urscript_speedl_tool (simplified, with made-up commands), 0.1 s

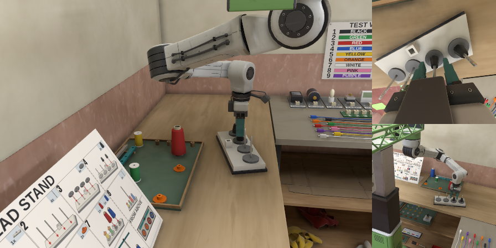R 185 471 1069, -1 100 0, 17 0 98, 45. Base. Camera 548, -2 38 93, 100 4 0

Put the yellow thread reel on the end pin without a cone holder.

speedl(in_tool([0.174, -0.009, -0.088, 0.00, 0.17, 0.00]), a=5)
rq_move(132)
set_base([0.000, 0.000, 0.00])
